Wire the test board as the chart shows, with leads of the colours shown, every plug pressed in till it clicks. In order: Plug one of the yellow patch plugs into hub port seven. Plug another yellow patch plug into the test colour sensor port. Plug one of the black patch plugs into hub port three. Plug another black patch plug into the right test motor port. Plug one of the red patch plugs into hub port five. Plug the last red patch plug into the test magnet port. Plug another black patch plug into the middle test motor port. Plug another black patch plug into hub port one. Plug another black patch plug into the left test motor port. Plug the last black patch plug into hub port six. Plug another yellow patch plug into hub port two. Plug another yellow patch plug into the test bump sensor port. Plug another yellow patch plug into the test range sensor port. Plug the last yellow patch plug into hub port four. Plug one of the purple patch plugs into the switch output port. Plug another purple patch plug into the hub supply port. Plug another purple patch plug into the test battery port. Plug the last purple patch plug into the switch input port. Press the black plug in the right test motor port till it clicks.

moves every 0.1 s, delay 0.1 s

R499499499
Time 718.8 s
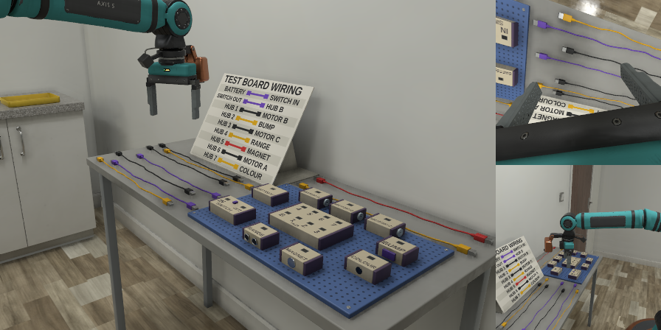C518 R453555523500600500407500537110

R507501500500502500500
R519503502500504501500
R532506503500510502500
R539508504499516504500
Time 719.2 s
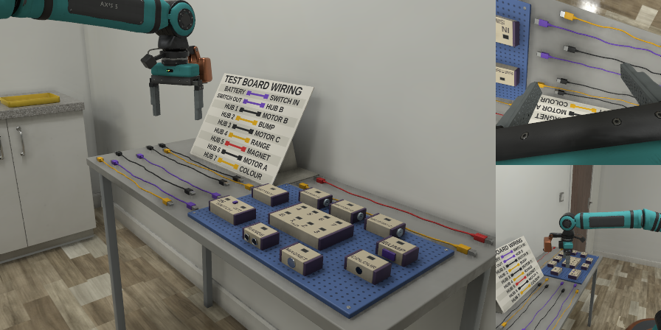C518 R456556524499600500408500539110

R541509504499522505500
R540509504499525505500
R538508504499526505500
R537508503499526505460
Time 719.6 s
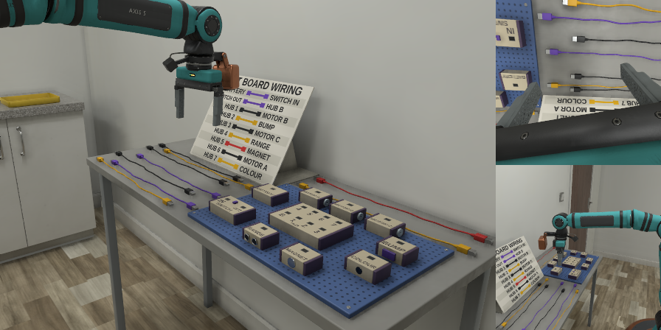C518 R469559525494600500420495559110

R537507504499526505460
R537508504499526505460
R536507504499526506460
R536507504499526506460
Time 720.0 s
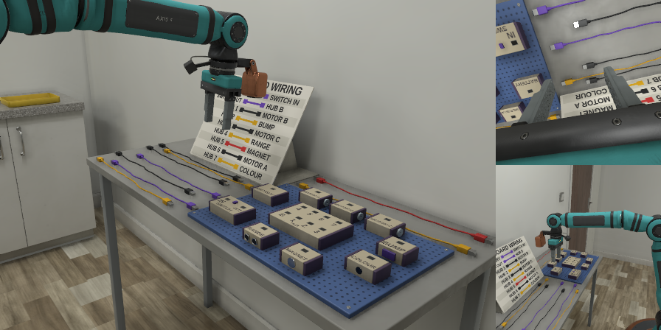C518 R481562527488599501440492580058

R536507504500526506475
R536508504499526505500
R529506503499521504500
R518503501
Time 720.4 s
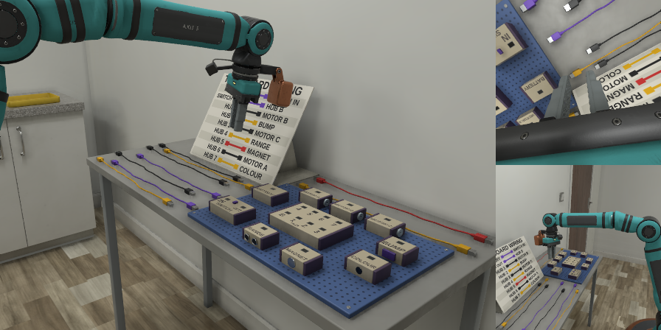C518 R493564528482598505466489593022

R508500500500506501500
hold
hold
R499499500
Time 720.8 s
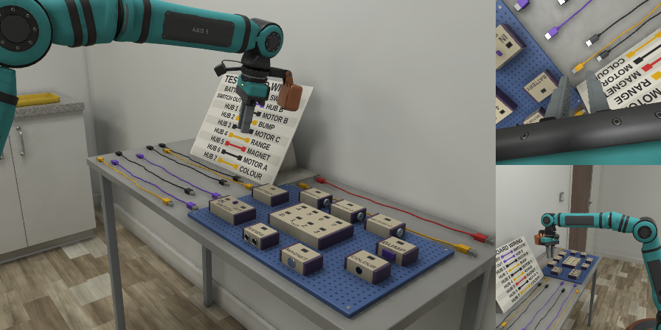C518 R496565528481598506474489596022

hold
hold
R498498499
R497497499
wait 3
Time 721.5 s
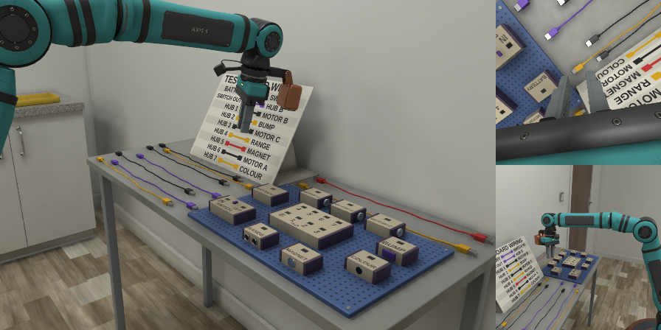C518 R496565528481598506474489596022

hold
R510501501500504501500
R520504502500508502500
R530507503500514504500
R533508504500519505500
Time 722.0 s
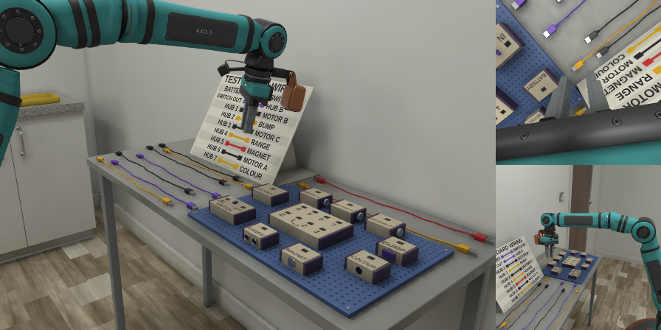C518 R499566529480598507478489597022

R534507503500522506500
R533507503499524506500
R533508503499524506500
R532510503499525506500
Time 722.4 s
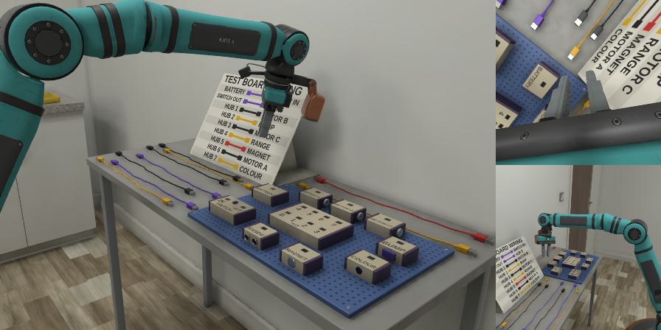C518 R510568530476596511502489599022

R531513504500524506500
R530515504500524506500
R529518503500524506500
R528519503500525507500
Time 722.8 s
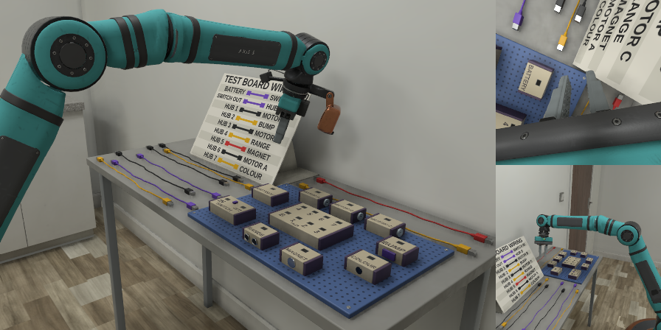C518 R520573531473595518529490595022

R526521503500525507500
R524523502500525507500
R522526502500524506500
R520528502499524506500
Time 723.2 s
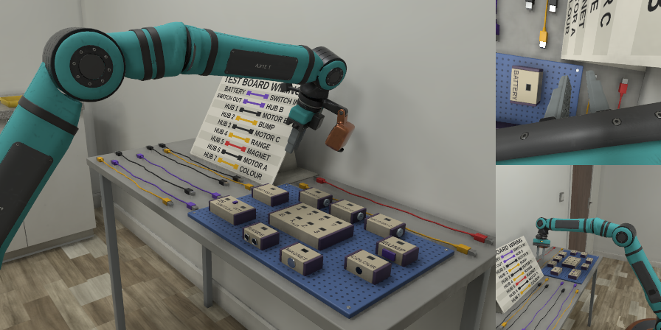C518 R529580532472593525554494584022

R518530502499524506500
R517533501499523506500
R515533501500518504500
R512530501500511503500
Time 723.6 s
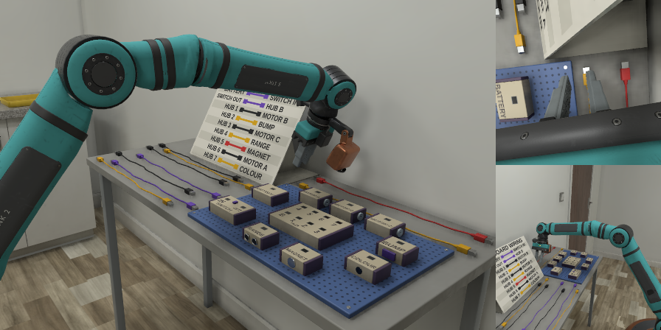C518 R536592533473591532576500565022

R508521501
R504512501500502500500
hold
hold
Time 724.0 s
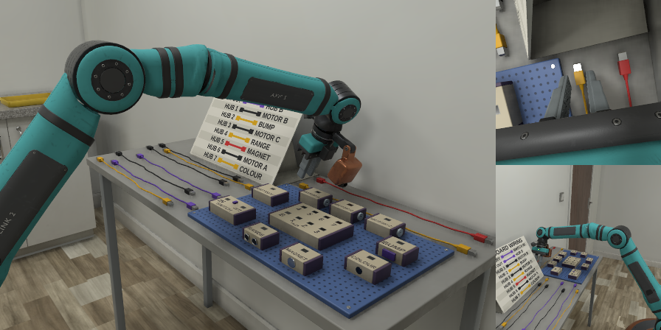C518 R538597533473591533578501562022

hold
R499498499
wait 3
R499498499
hold
hold
R499508498502494501500
R499518497503488502500
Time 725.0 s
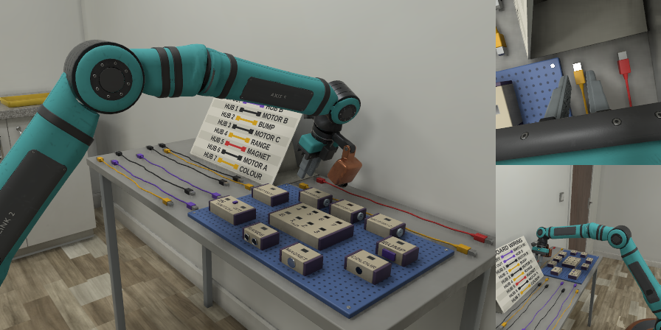C518 R538597533474591533579500562022

R499523497503488503500
R500520498
R499512499
hold
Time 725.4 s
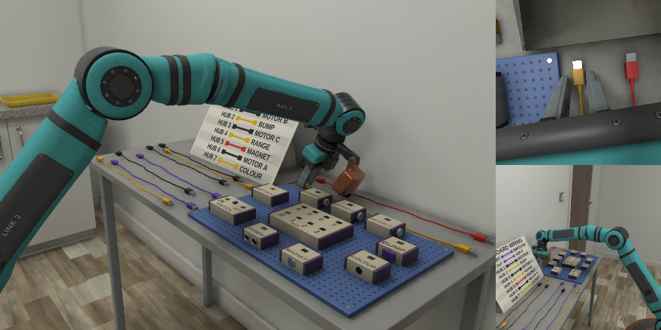C518 R538604532468589532571500570022

hold
R499499500500500499478
hold
hold
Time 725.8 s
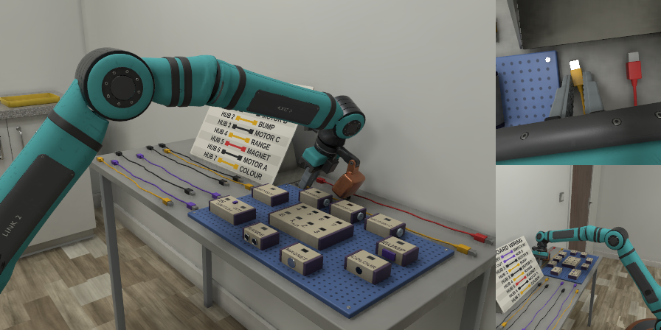C518 R538605532468589532571500570014

R499498499
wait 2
R499486499
R500473498500498499500
R501460495500493495500
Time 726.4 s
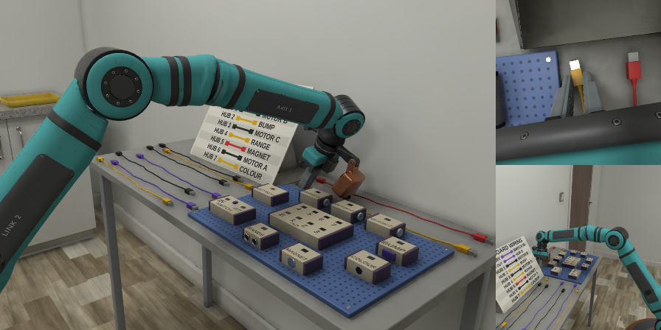C518 R538604532468589532571500570014

R502456492500487491500
R503458491500483488500
R503464492500481487500
R504468492501480486500
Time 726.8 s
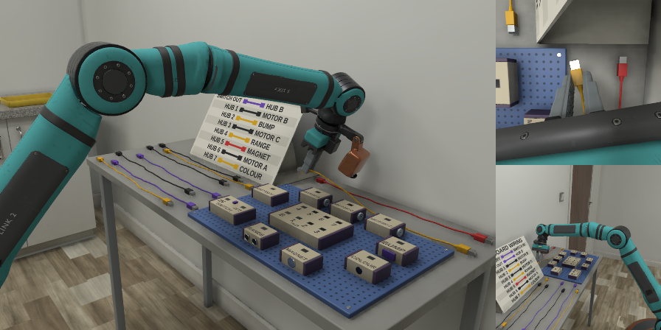C518 R539590530473592528559493581014

R504471491501479485500
R504473489502479485500
R503474487502479484500
R503475485503480484500
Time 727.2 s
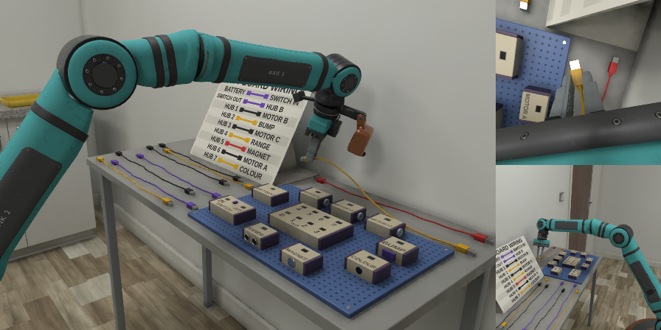C518 R541583527481595524540485591014

R503477482503480484500
R503480480503480484500
R503483478504481484500
R503486476504481484500
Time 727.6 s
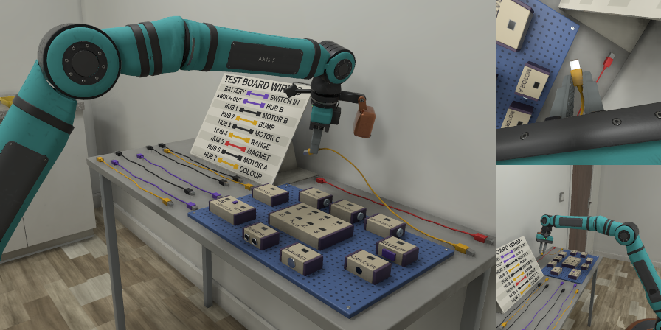C518 R542576522492597524516477596014

R503488474505482483500
R503491472505482483500
R503492470506482482500
R503493468506483482500
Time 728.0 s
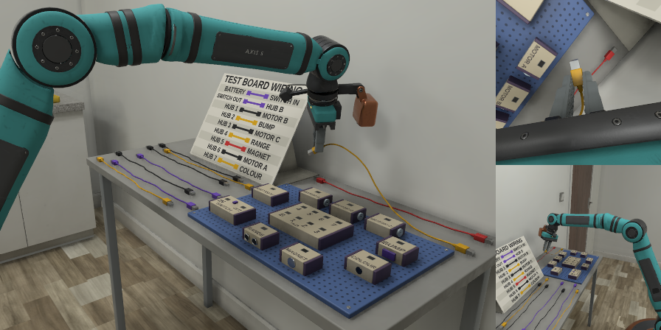C518 R543573514504596529491472595014

R503494467507484481500
R502494465507485480500
R502495464507486480500
R502495461507487479500
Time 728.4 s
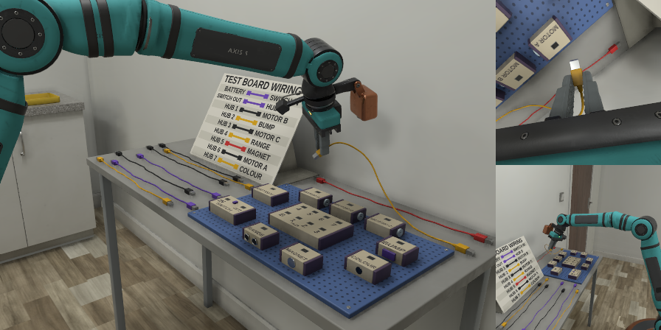C518 R544572502519590539466469589014

R502495460508489478500
R502495458508490477500
R502495456508492477500
R502496455507494476500
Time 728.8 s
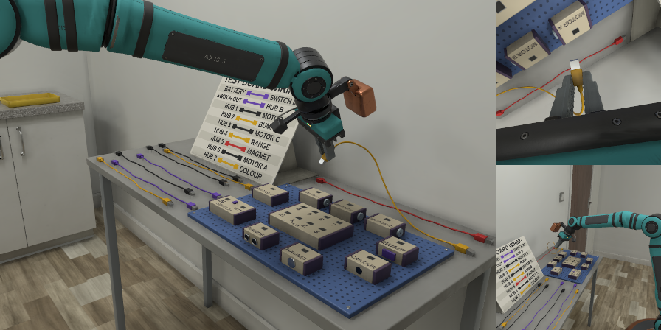C518 R545571492532581548450471582014

R502496454506496476500
R501498454505498475500
R501501454504499475500
R500508457503500475500
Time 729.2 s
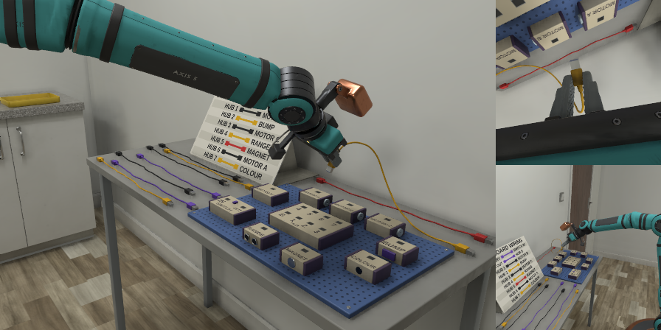C518 R546570476551565556439482577014

R501514460502501476500
R500527465501502479500
R501540468500503482500
R500545475499502487500
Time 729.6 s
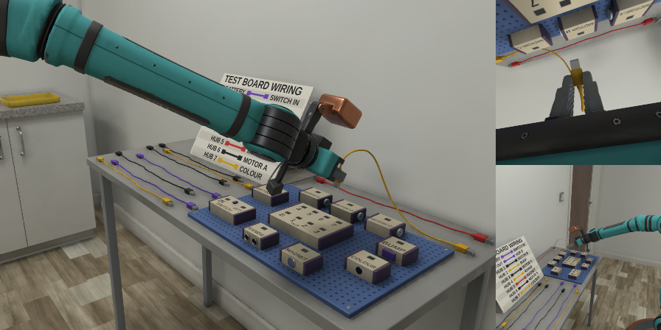C518 R546577464566550557437495578014

R501543482
R500530489
R499517495
hold
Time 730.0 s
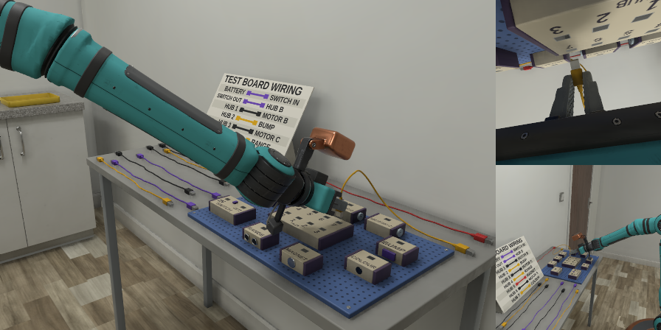C518 R547589460570546555438500578014

hold
hold
hold
hold
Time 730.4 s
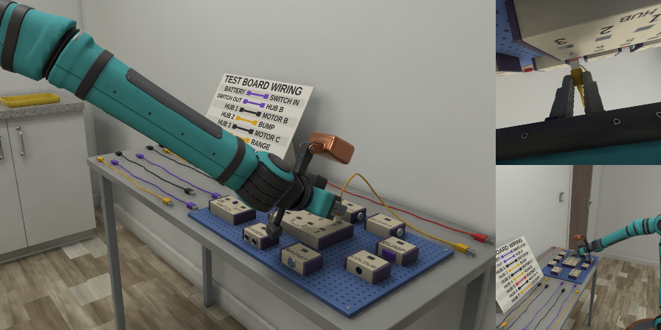C518 R547590460570546555438500578014

hold
R499498500
hold
hold
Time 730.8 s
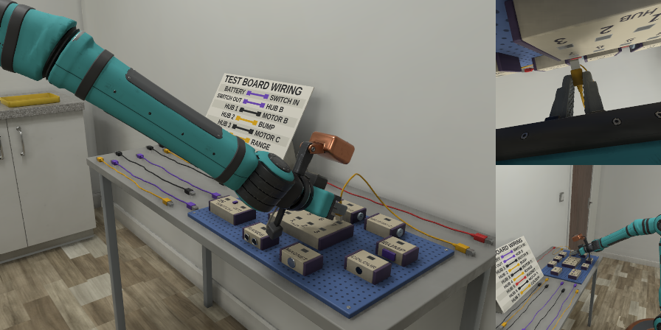C518 R547590460570546555438500578014

R500500501
R500502501
R500503501
R499504500
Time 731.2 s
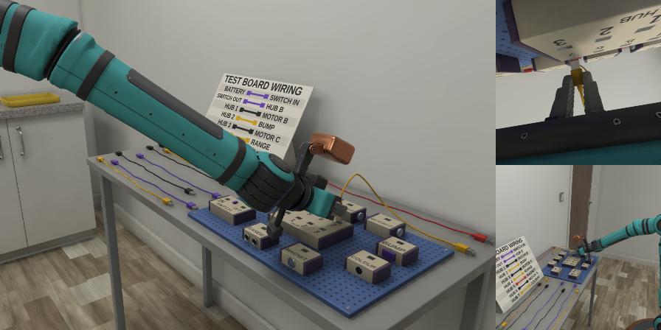C518 R547590460570546555438500578014

R499505500
R499506499
hold
hold
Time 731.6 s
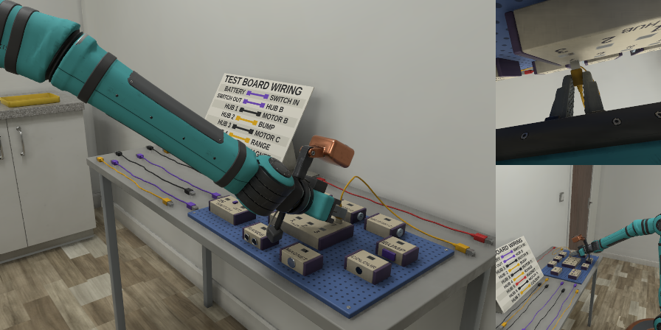C518 R547592460570546555438500578014

hold
R499501500500500500500
hold
hold
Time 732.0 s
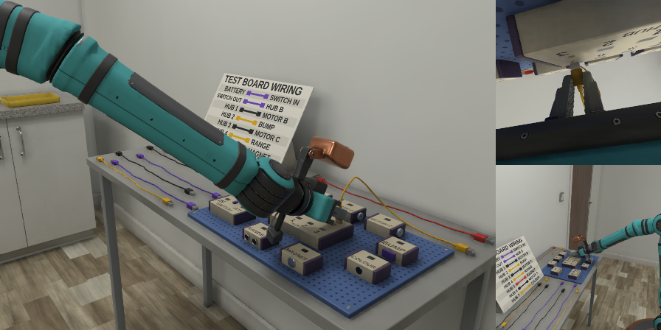C518 R547592460570545555438500578014

hold
R499504500
R499506500
R500510501
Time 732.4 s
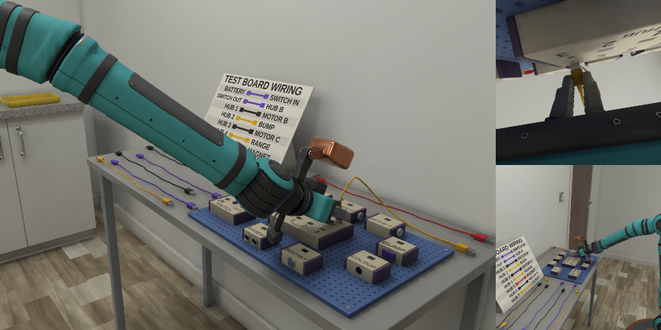C518 R547593460570545555438500578014

R501510501
R501510502
hold
R500502501
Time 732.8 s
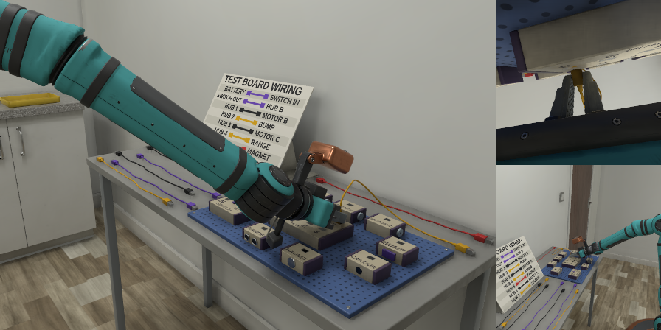C518 R547594460570545556438500578014

R500500501
hold
hold
hold
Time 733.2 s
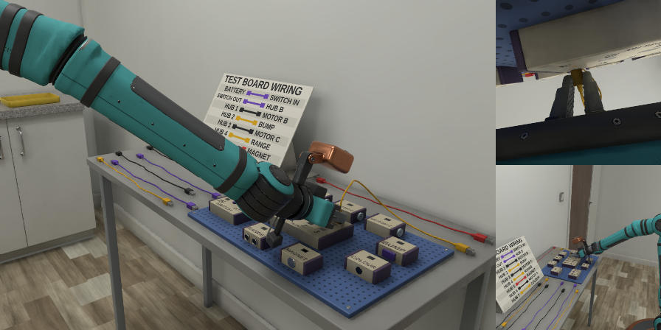C518 R547594460570545555438500578014

hold
hold
R499500500500500500510
R499500500500500500508
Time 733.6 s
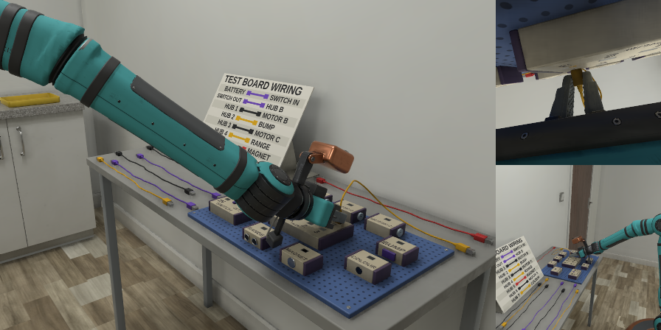C518 R547594460570546555438500578014

hold
R499498500
R496494498
R491485493
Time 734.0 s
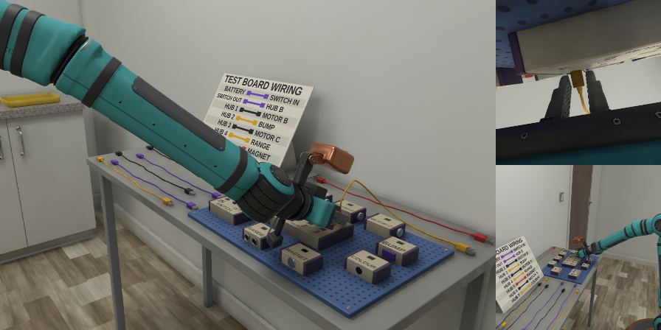C518 R547594460570546555438500578022

R487472489499499500500
R486455489497498500500
R489444492493495501500
R494444495488492502500
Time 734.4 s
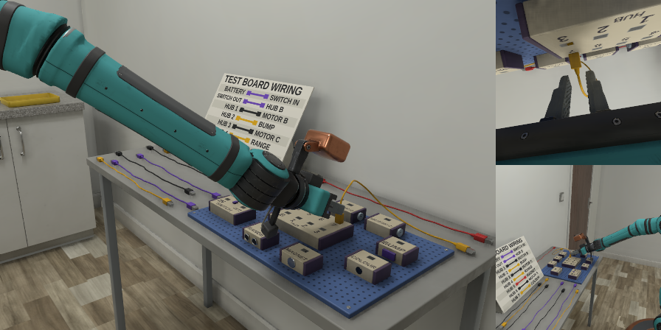C518 R543584458568547556436502577022

R499449496483489503500
R505457495480487503500
R512462494478486503500
R520468493478486503500
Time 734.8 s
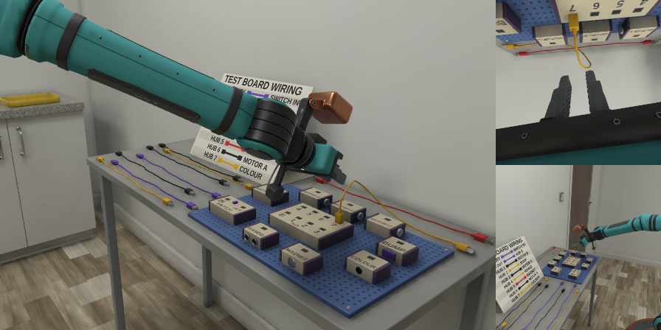C518 R544569457560560554427514567022

R527475493478486503500
R532484493478486504500
R535490493478486504500
R537495493478486503500
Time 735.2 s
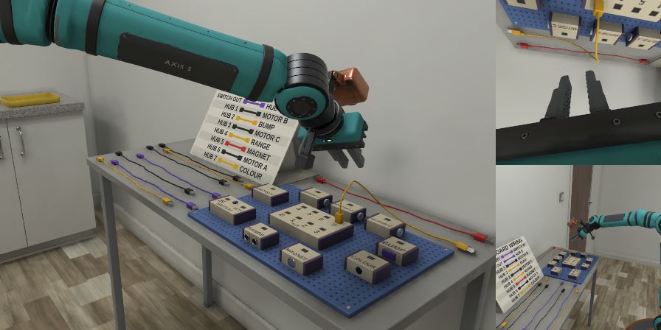C518 R554563455549574546417524550022

R538496494478486503500
R538498494478486503500
R538498494479486503500
R538498494479486503500
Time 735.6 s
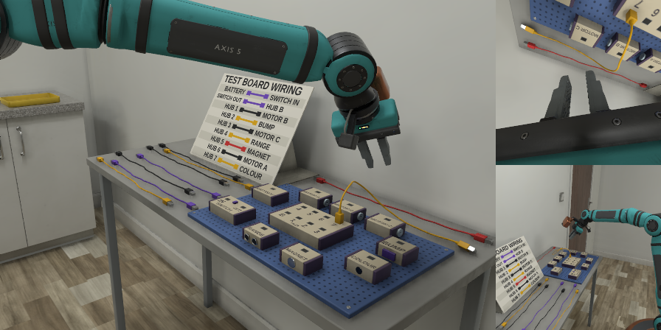C518 R564563453541584535410530532022

R538498494479486503500
R538499495478486503500
R538501495478486503500
R537504495478486503500
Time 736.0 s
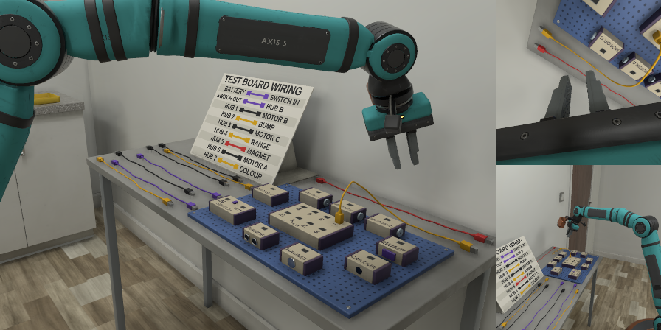C518 R578563451532593518405532507022

R536506494478486503500
R535510494478486503500
R533515495478486503500
R531520496478486503500
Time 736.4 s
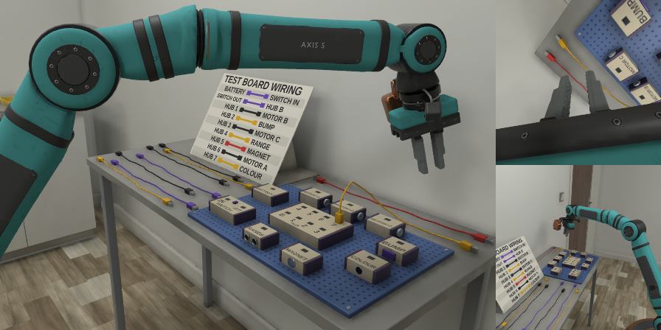C518 R590566449528596501405527485022

R528524496478486503500
R524528496478486504500
R520530496478486504500
R517533497478486503500
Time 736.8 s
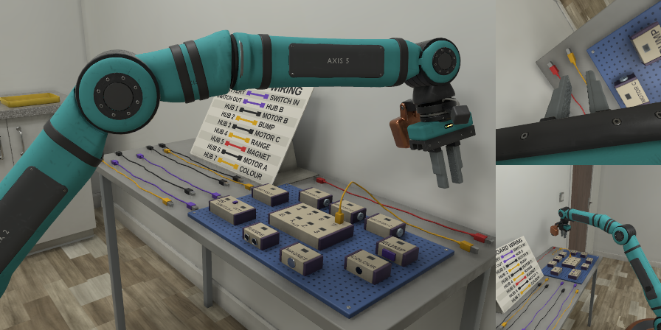C518 R598575448525595482408517465022

R514535498479486503500
R513541497479486503500
R513545498481488503500
R512544498487491502500
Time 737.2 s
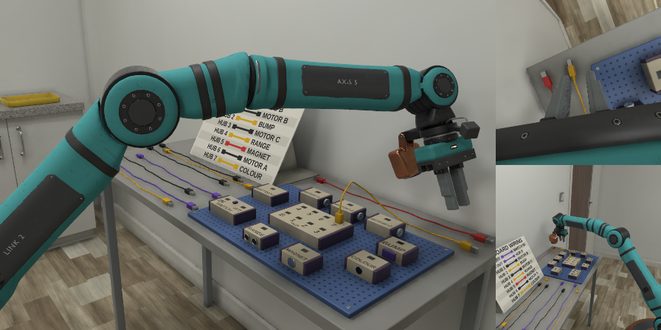C518 R602586447525591466413506451022

R510536499492495501500
R505522498497498500500
hold
R500502499
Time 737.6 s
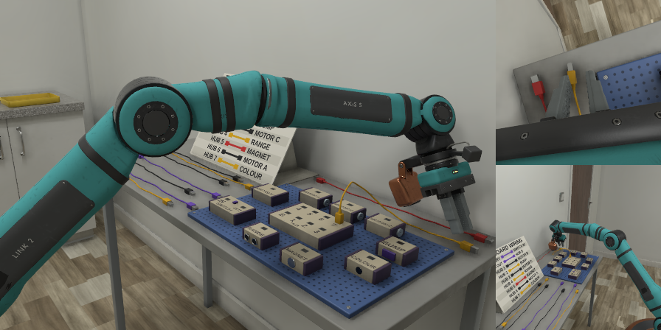C518 R606597447526588459416500445022

hold
hold
hold
R504506503502503501500
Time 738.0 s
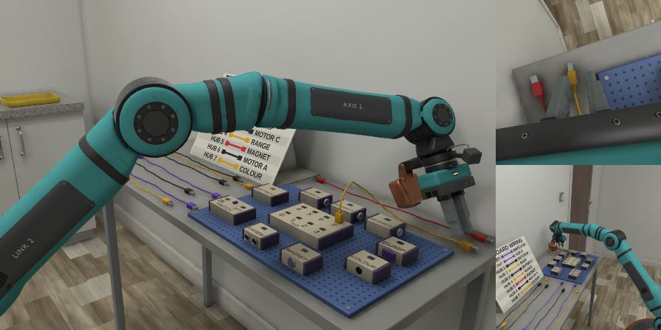C518 R606597447526588460416500445022

R508514505503505502500
R509519506
R506518503502503501500
R501512501
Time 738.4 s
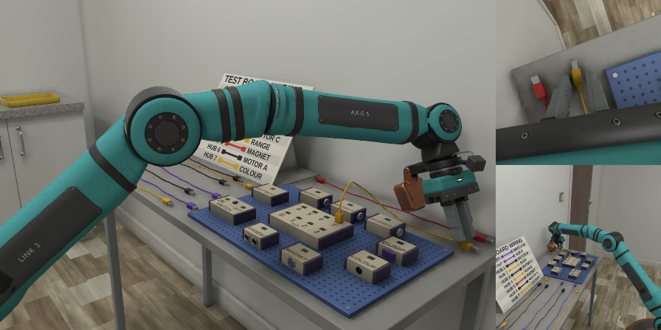C518 R608602449523589461414500449022

R499508500
hold
hold
hold
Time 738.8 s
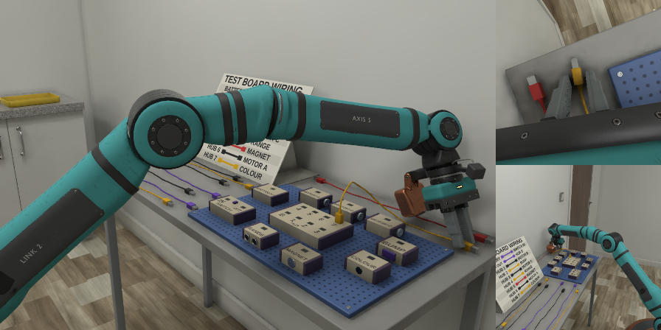C518 R609605449523589461414500449022

R499498499500500500478
hold
hold
hold
